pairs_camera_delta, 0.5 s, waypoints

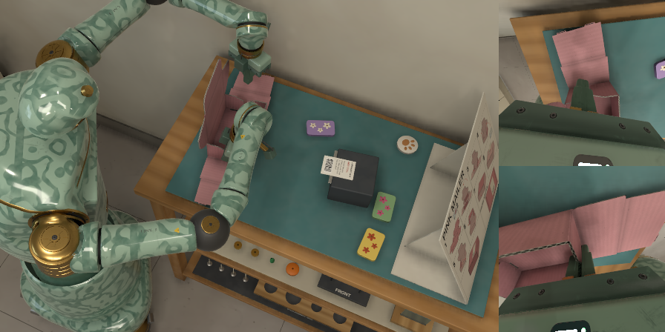R -61 -28 1513, -34 38 86, -25 84 -47, 2. L -3 -245 1562, -5 48 87, 75 60 -29, 0. Base. Camera 1358, 1 -49 -87

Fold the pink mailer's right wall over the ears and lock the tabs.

R: position x=+2 y=+42 z=-31 rotation rx=+0.1 ry=-6.5 rz=-11.2 grip=-2 | L: position x=-50 y=-25 z=+36 rotation rx=-1.2 ry=+18.5 rz=+29.4 grip=+1 | base forward=+0 left=+0 turn_left=+0.0
